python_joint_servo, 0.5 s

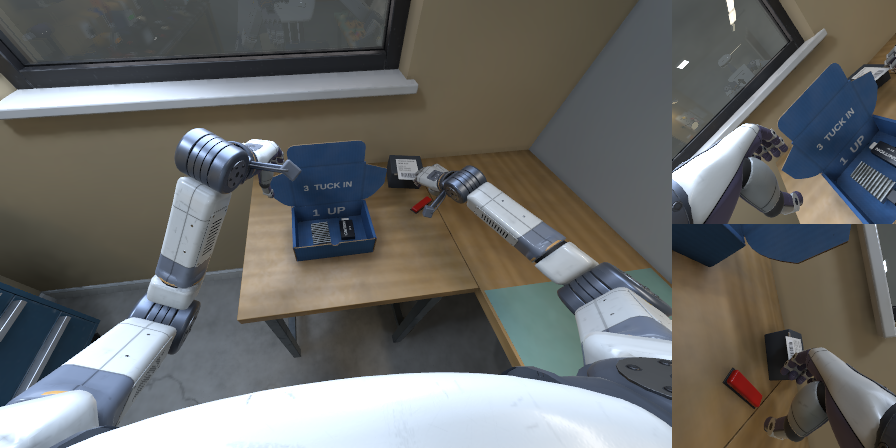R joints 34 49 -40 86 30 -44 -7, 665 -387 939, 33 -42 -85, 86 51 9, 64, tips 15 7 124, 21 86 126, 4 86 125, -13 87 122, -28 89 109. L joints 38 13 -28 121 13 -98 22, 560 83 1130, 26 -2 -97, -94 24 -26, 60, tips 14 -9 124, 21 -84 126, 4 -84 125, -13 -85 122, -28 -86 109. Torso joints 797. Base. Head -7 52. Camera 124 -9 1502, 61 -7 -79, -12 -99 0
right.servo_j([0.597, 0.854, -0.691, 1.507, 0.529, -0.773, -0.128])
right.gripper.move(0.064)
right.move_thumb(0.015, 0.007, 0.124)
right.move_index(0.021, 0.086, 0.126)
right.move_middle(0.004, 0.086, 0.125)
right.move_ring(-0.013, 0.087, 0.122)
right.move_little(-0.028, 0.089, 0.109)
left.servo_j([0.665, 0.222, -0.486, 2.115, 0.231, -1.719, 0.388])
left.gripper.move(0.060)
left.move_thumb(0.014, -0.009, 0.124)
left.move_index(0.021, -0.084, 0.126)
left.move_middle(0.004, -0.084, 0.125)
left.move_ring(-0.013, -0.085, 0.122)
left.move_little(-0.028, -0.086, 0.109)
torso.move(0.797)
base.move(0.000, 0.000, 0.000)
head.move(-0.117, 0.909)

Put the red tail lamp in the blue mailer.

right.servo_j([0.597, 0.854, -0.691, 1.505, 0.530, -0.772, -0.129])
right.gripper.move(0.065)
right.move_middle(0.004, 0.087, 0.125)
left.servo_j([0.770, 0.219, -0.525, 2.078, 0.238, -1.798, 0.523])
left.gripper.move(0.059)
left.move_thumb(0.015, -0.009, 0.124)
left.move_index(0.021, -0.085, 0.126)
left.move_ring(-0.013, -0.085, 0.121)
base.move(0.000, 0.000, 0.001)
